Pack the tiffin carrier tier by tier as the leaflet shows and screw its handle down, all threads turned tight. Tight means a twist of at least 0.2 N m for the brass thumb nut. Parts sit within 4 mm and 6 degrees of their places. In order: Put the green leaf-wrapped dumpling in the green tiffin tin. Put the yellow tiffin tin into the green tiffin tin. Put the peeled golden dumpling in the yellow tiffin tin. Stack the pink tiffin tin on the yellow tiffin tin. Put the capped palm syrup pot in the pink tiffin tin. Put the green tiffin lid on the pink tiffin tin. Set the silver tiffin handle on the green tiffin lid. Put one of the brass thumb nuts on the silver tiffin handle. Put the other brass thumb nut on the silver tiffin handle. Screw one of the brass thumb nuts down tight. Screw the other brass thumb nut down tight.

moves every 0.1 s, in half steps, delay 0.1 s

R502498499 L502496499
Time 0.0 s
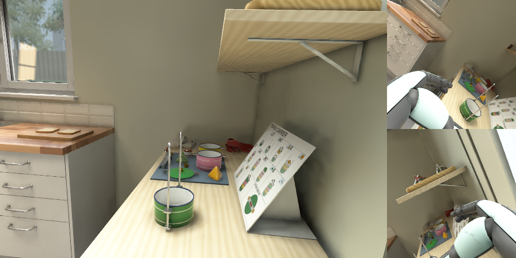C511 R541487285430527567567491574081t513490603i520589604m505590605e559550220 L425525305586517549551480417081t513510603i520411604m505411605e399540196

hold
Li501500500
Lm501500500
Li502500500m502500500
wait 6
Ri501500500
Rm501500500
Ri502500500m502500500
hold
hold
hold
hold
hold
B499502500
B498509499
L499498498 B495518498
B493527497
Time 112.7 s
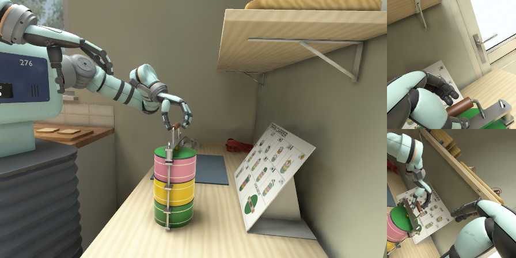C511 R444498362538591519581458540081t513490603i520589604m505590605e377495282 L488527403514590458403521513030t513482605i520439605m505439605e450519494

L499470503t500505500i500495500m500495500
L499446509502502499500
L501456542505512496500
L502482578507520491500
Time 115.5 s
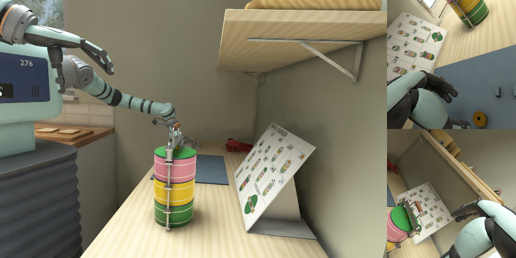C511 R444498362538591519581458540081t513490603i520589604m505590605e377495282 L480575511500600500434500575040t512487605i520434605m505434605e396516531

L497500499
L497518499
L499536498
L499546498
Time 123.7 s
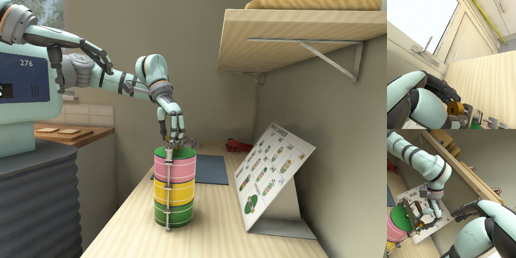C511 R444498362538591519581458540081t513490603i520589604m505590605e377495282 L485532386500600500428500569021t512479604i520447606m505445606e463506475

L501496497t501498500
L504496499
L503498503
L500498506
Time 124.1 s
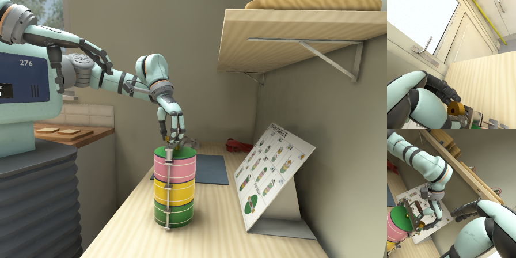C511 R444498362538591519581458540081t513490603i520589604m505590605e377495282 L486532385500600500428500569021t513480605i520447606m505446606e463506474

L498496505
L496496506
L494496502t499497499m501501499
L495496498
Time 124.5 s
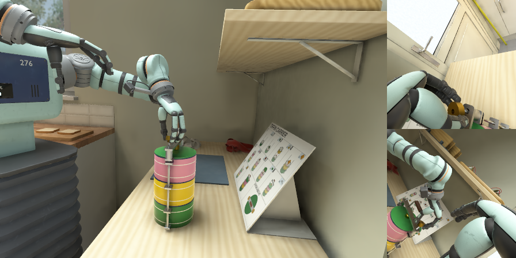C511 R444498362538591519581458540081t513490603i520589604m505590605e377495282 L486532386500600500428500569021t513480605i520447606m505446606e463506475

hold
Lt500497500
Lt501495499m499503499
Lt501494499i500502499
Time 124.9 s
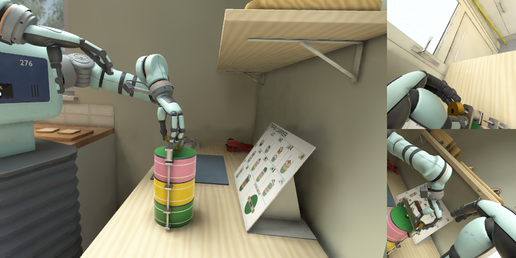C511 R444498362538591519581458540081t513490603i520589604m505590605e377495282 L485532386500600500428500569021t512480604i520447606m506445605e463506474

L498498501t501495499
L498500501t500496499i500501499
Lt500495499
L498500501t500493499i500502500
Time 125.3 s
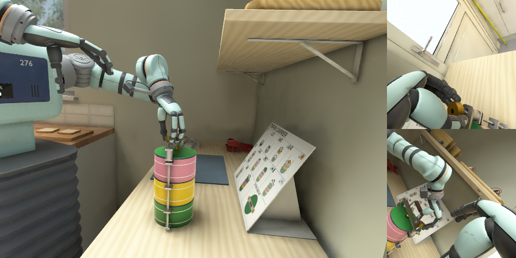C511 R444498362538591519581458540081t513490603i520589604m505590605e377495282 L485532386500600500428500569020t513479604i520447605m505445605e463506474

L498502501t500491498i499504499m500504498
L496502501t500490498m500505498
L496500501t500492498
L498500501t500494499i500501500m500504499
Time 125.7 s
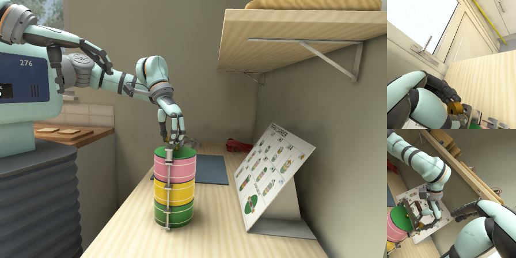C511 R444498362538591519581458540081t513490603i520589604m505590605e377495282 L485533386500600500428500569019t513478604i520448605m505445605e463507474

L498502501
Lt500495499
hold
Lt499497499i500499500m500503499
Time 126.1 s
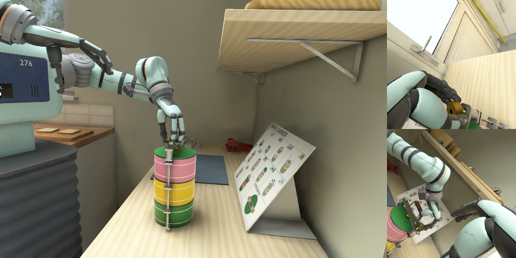C511 R444498362538591519581458540081t513490603i520589604m505590605e377495282 L485534386500600500428500569019t513478604i520448605m505445605e463507474

L498498501
L498496501t499498500
Lt499496499i500502499
L497496499t500493499i499504499m500504499
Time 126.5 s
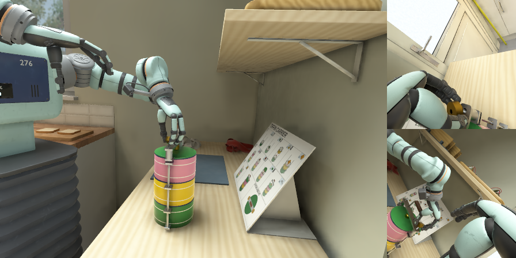C511 R444498362538591519581458540081t513490603i520589604m505590605e377495282 L485534386500600500428500569020t513479604i520448605m505445605e463507474

L494494500
L494496502i500502500
L496500501t500494499
L496500501t500496500i500501500
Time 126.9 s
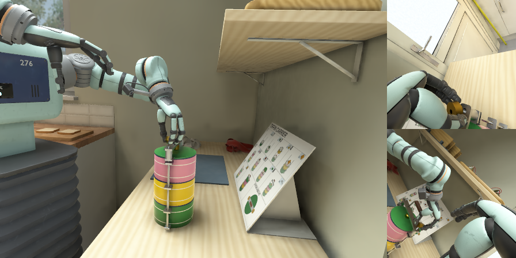C511 R444498362538591519581458540081t513490603i520589604m505590605e377495282 L485534386500600500428500569018t512478604i520449605m505445606e463507474

L496502501t500497500m500504499
Lm500503499
Lt500498499i500500499
L497496503
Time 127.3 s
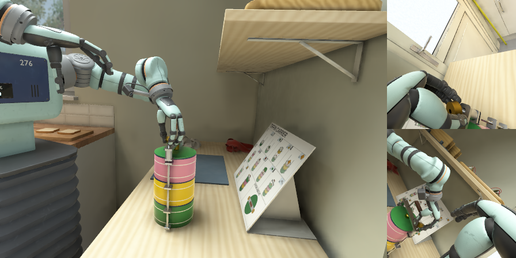C511 R444498362538591519581458540081t513490603i520589604m505590605e377494282 L485534386500600500428500569019t513478605i520449605m505445606e463507475

L499494503i500499500
L500498500t500499500
L498500501t500496499i500502500m500504499
L496500501t500495499
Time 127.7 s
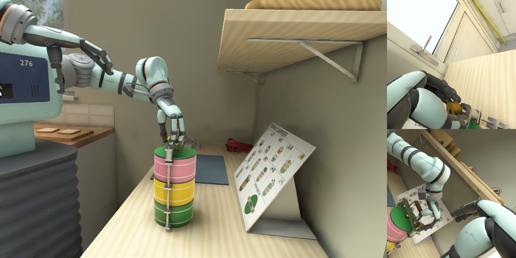C511 R444498362538591519581458540081t513490603i520589604m505590605e377495282 L485534386500600500428500569020t513479605i520448605m505445605e463507475

L498502501
L498502501
Lt500497500
L498500501i500499500m500501499
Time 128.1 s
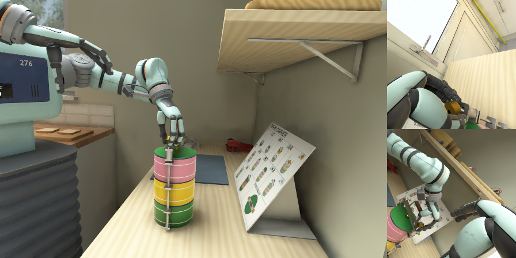C511 R444498362538591519581458540081t513490603i520589604m505590605e377495282 L485535386500600500428500569016t513477604i520450605m505447605e463507475

Lt500498500
L498502501
Lt500499499
L498500501m500500501
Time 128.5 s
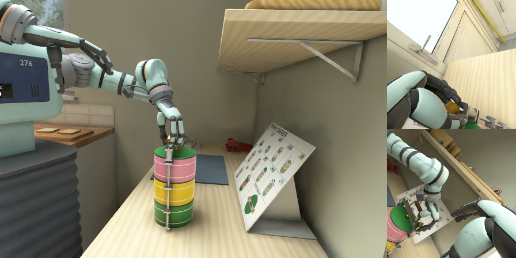C511 R444498362538591519581458540081t513490603i520589604m505590605e377495282 L485535386500600500428500569017t513477605i520449605m505447604e462508475

L498500501t500499500
L498502501i500496501m500498501
L498502501
L498496501
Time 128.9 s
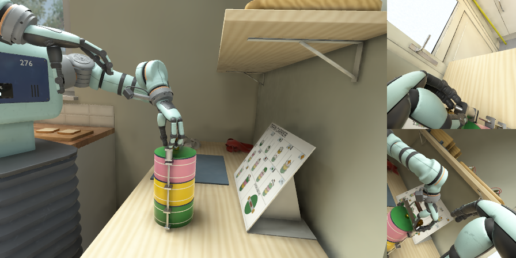C511 R444498362538591519581458540081t513490603i520589604m505590605e377495282 L485536386500600500428500569017t513477604i520449605m505446605e462508475

Li500496501
L498498501i500497500
Li500499500
Li500499500
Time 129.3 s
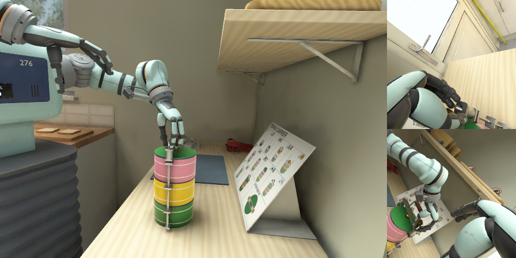C511 R444498362538591519581458540081t513490603i520589604m505590605e377495282 L485536386500600500428500569019t513476605i520446605m505445606e462508475

Lt500503500i500496500m500497500
L498496501t500508500i500489500m500491500
Lt500510500i500485500m500489500
L498496501i500490500
Li500497500
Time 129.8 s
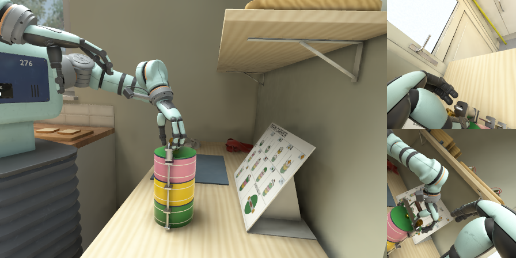C511 R444498362538591519581458540081t513490603i520589604m505590605e377495282 L485536386500600500428500569036t513484605i520434605m505437606e462508475

Li500502500
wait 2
L498496501498498501500
L500494504494492502500
L501494508489484506500
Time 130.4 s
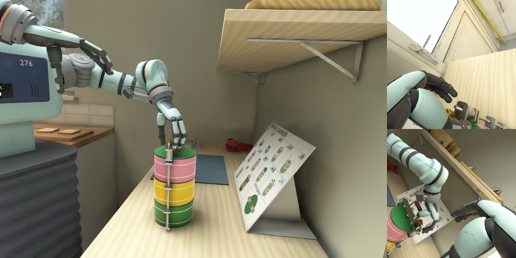C511 R444498362538591519581458540081t513490603i520589604m505590605e377495282 L485536386500600499428500569040t513487605i520434605m505434606e462508475

L504494509486478509500
L506494511483474511500
L505494513481472512500
L504494511481472512500
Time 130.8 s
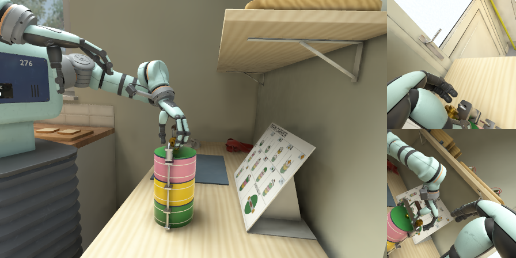C511 R444498362538591519581458540081t513490603i520589604m505590605e377495282 L486535387494599489418502557040t513487605i520434605m505434606e461509478

L504498511481472512500
L504498511483474511500
L504498509486478508500
L500498506491484505500
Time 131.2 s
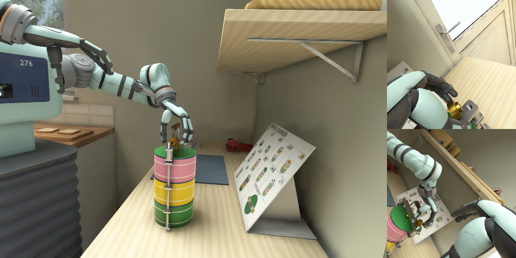C511 R444498362538591519581458540081t513490603i520589604m505590605e377495282 L488535389490596473407501538040t513487605i520434605m505434606e459511482

hold
L498496501498498501500
hold
hold
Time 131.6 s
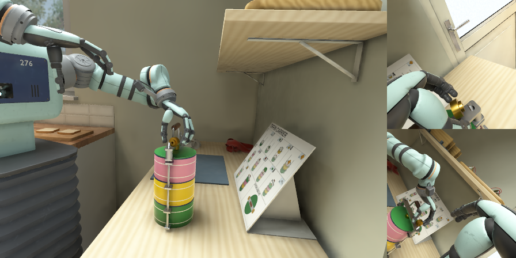C511 R444498362538591519581458540081t513490603i520589604m505590605e377495282 L488535390489594468405500531040t513487605i520434605m505434606e459512483

L498496501499514498500
L498494501499524498500t500497500i500503500m500503500
L498496501500516500500t500491500i500508500m500509500
Lt500496500i500505500m500505500
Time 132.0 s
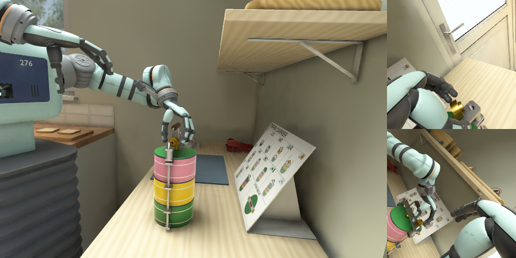C511 R444498362538591519581458540081t513490603i520589604m505590605e377495282 L488534390487594468408500539039t513486605i520435605m505434606e458512484

Lt500494499m500503499
L498496501t500499500i500502500m500502500
Lt500496500i500505500m500505500
hold
Lt500496500i500505500m500505500
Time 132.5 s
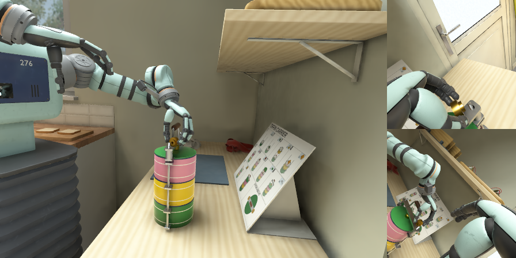C511 R444498362538591519581458540081t513490603i520589604m505590605e377495282 L488534390486594469409500541025t513480604i520442605m505442605e458512484

Lt500497499i500501499m500501499
Lt500493498i500502499m500502498
Lt500490498i499503499m500503498
Lt500491498
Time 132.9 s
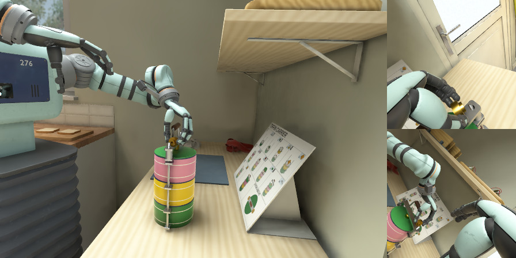C511 R444498362538591519581458540081t513490603i520589604m505590605e377495282 L488534390486594469409500541022t513478604i520444605m505444605e458512484

Li499505499m500505499
hold
Lt501492498
L497494499
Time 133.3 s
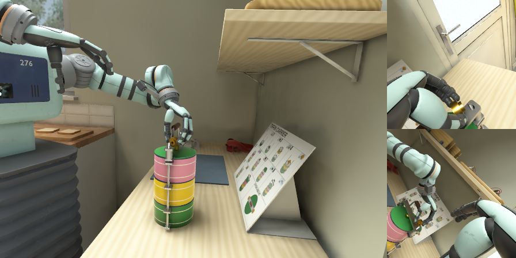C511 R444498362538591519581458540081t513490603i520589604m505590605e377495282 L488534390486594469409500541021t513477604i520444605m505444605e458512484

L497482499
L498470501
L498464501
L496466501
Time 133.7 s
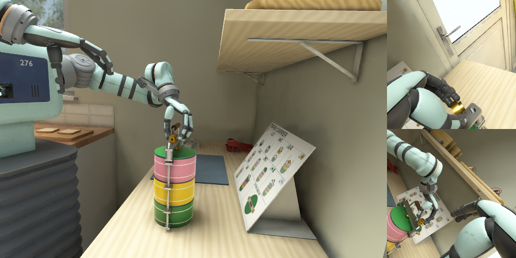C511 R444498362538591519581458540081t513490603i520589604m505590605e377495282 L488531390486594469409500541021t513477604i520444605m505444605e459510484

L496476501
hold
hold
hold
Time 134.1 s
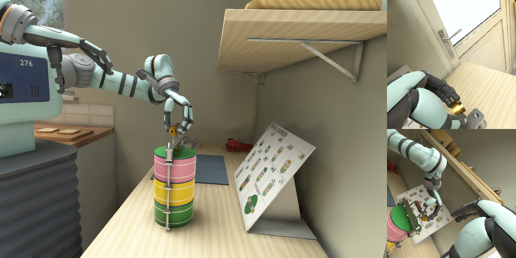C511 R444498362538591519581458540081t513490603i520589604m505590605e377495282 L488527390486594469409500541021t513477604i520444605m505444605e460507484

L498472501
L500448504502500499500
L508440521507500495500
L516446541514500492500
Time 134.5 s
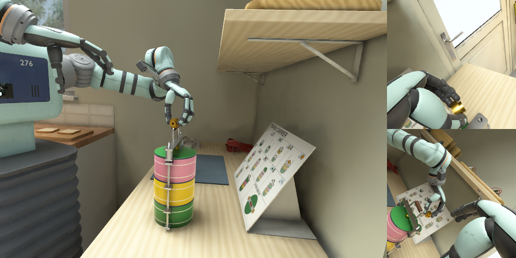C511 R444498362538591519581458540081t513490603i520589604m505590605e377495282 L489520391487594470409500541021t513477604i520444605m505444605e461503484

L524472568520498490500
L528502586523498487500e481486546
L526524591525498486500e475500548
L521536590527496488500
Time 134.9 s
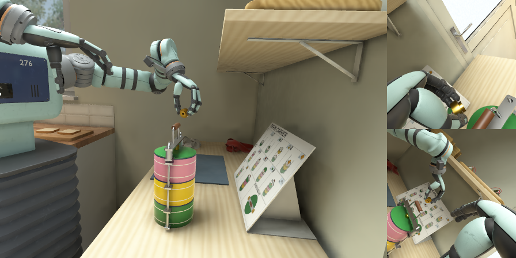C511 R444498362538591519581458540081t513490603i520589604m505590605e377495282 L495517407495599484409502540021t513477604i520444605m505444605e459496491

L516544588529496487500
L513548585529498487500
L508552583529498487500
L503554582529496487500
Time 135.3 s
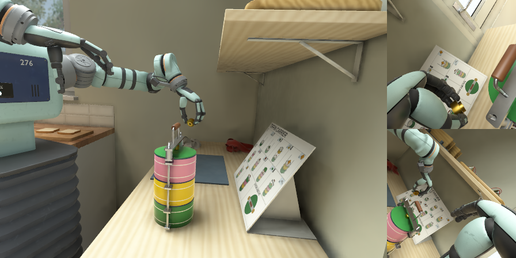C511 R444498362538591519581458540081t513490603i520589604m505590605e377495282 L499528427505600506408503539021t513477604i520444605m505444605e452496502

L498556580530496489500
L495558579530496489500
L494560579532496488500
L488560577532496488500
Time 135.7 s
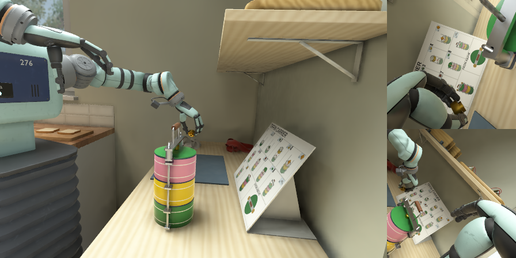C511 R444498362538591519581458540081t513490603i520589604m505590605e377495282 L499541446514595528407503537021t513477604i520444605m505444605e445496511

L484562577532496488500
L481562575533496490500
L481562574531496491500
L476566573531496491500
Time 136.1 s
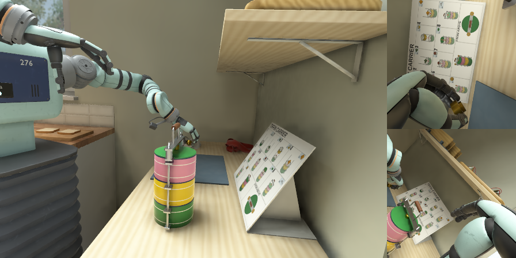C511 R444498362538591519581458540081t513490603i520589604m505590605e377495282 L497555464520584550406502535021t513477604i520444605m505444605e439498516

L474566572529498491500
L473568570527498492500t499491498
L471572564527498492500
L474574555523498493500
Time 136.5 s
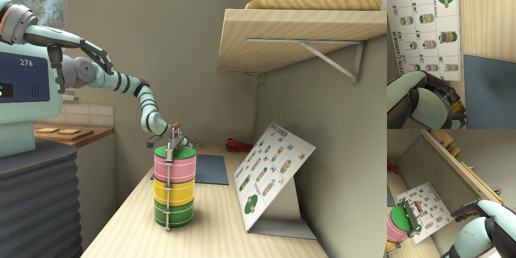C511 R444498362538591519581458540081t513490603i520589604m505590605e377495282 L492571480524570567406501533021t513477604i520444605m505444605e434503519

L481570535516498496500
L487560516510500498500
L493548505
L497538499e504524488
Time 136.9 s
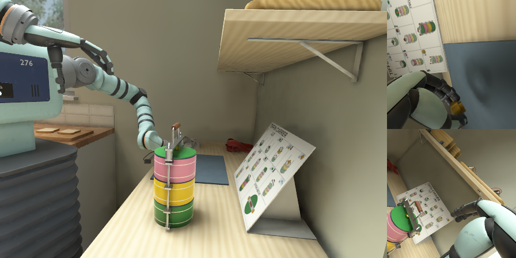C511 R444498362538591519581458540081t513490603i520589604m505590605e377495282 L488586487525562575405499533021t513477604i520444605m505444605e430513518

L497528499
L497520499
L497510499
hold
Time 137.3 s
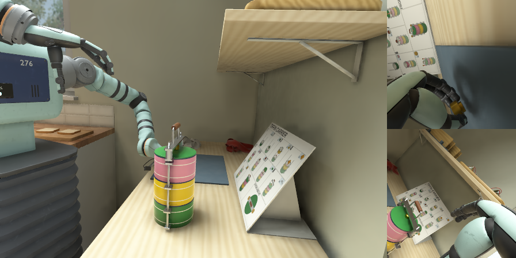C511 R444498362538591519581458540081t513490603i520589604m505590605e378495282 L488592487525562575405499533021t513477604i520444605m505444605e431518516

hold
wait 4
L497494499
hold
L497496499
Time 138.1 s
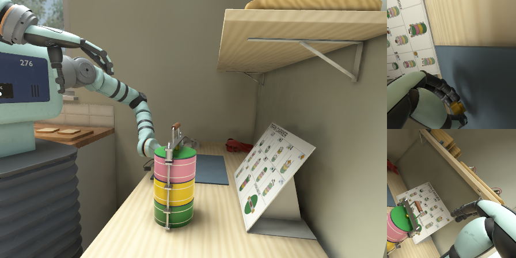C511 R444498362538591519581458540081t513490603i520589604m505590605e378495282 L489592487525562574406499533021t513477604i520444605m505444605e431518516

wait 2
L497500499
L497504499499498498500
L497504499t501491498
L499502498t501493498i500503499m500503499
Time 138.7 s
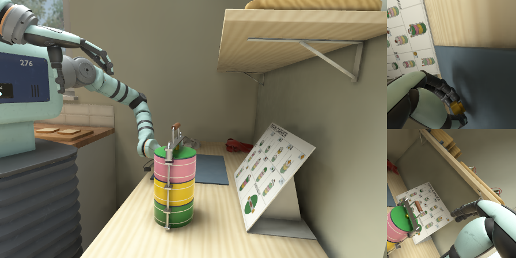C511 R444498362538591519581458540081t513490603i520589604m505590605e378495282 L488593487525562575405500532021t513477604i520444605m505444605e430519516

Lt500498500i500501500m500501500
L497498499t500501500i500499500m500499500
Lt500501500i500498500m500498500
Lt500501500i500497500m500498500
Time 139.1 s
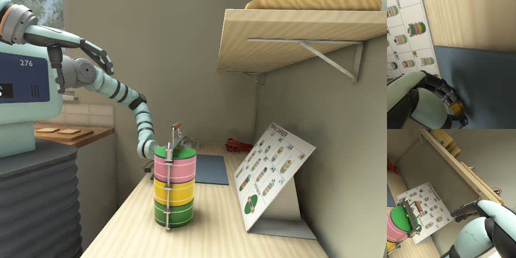C511 R444498362538591519581458540081t513490603i520589604m505590605e378495282 L489594487525562575405500532022t513479605i520444605m505444606e430520515

Lt500502500i500497500m500497500
Lt500506500i500493500m500495500
Lt500508500i500489500m500493500
Lt500506500i501489500
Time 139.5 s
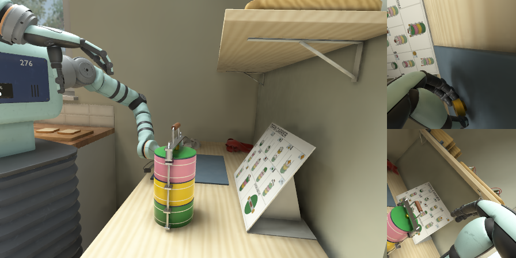C511 R444498362538591519581458540081t513490603i520589604m505590605e378495282 L488594487525562575405500532028t513481605i519441605m505440605e430520515

Li501491500
hold
hold
L498494501i501499500
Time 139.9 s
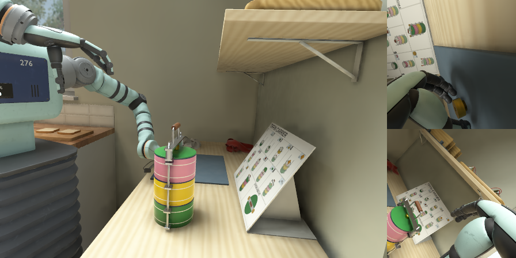C511 R444498362538591519581458540081t513490603i520589604m505590605e378495282 L488594487525562574405500532041t513487605i520431605m505435606e430520515

L498482501498502501500
L498468501494502502500i500503501
L498470501485502506500i499504501
L499478503475504512500i499504500
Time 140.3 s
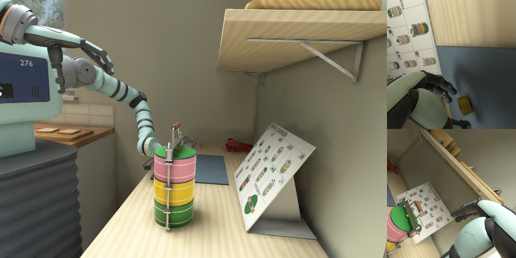C511 R444498362538591519581458540081t513490603i520589604m505590605e378495282 L489590487525564573406500533042t513487605i521430605m505435606e430517517

L499480503469506514500
L499480503469506514500
L499480503467506515500
L500480504465506515500
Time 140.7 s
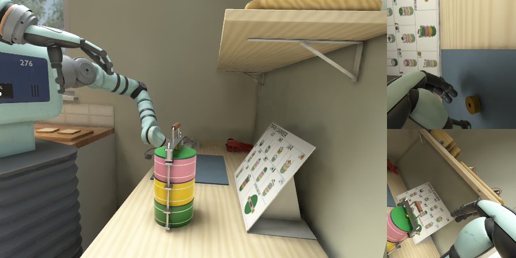C511 R444498362538591519581458540081t513490603i520589604m505590605e378495282 L489587487521580557407499537040t513487605i520434605m505435606e430504522

L498480505465506515500
L500480504467506515500
L500482504467508515500
L500482504467508515500
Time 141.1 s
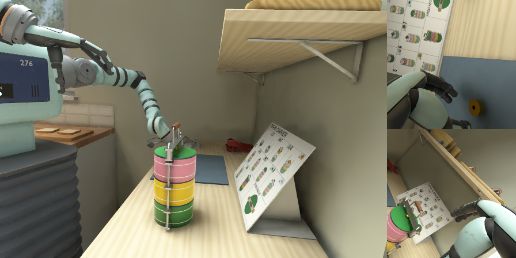C511 R444498362538591519581458540081t513490603i520589604m505590605e378495282 L489584487513593534409498541040t513487605i520434605m505435606e427491524

L500482504467506515500
L500484504467506515500
L499486503473504512500
L499488503481504507500
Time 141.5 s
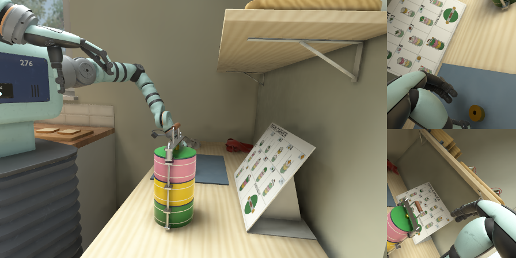C511 R444498362538591519581458540081t513490603i520589604m505590605e378495282 L489581487504600509412499547040t513487605i520434605m505435606e426484525

L498492501491502504500
L498494501496500501500
L497496499
hold
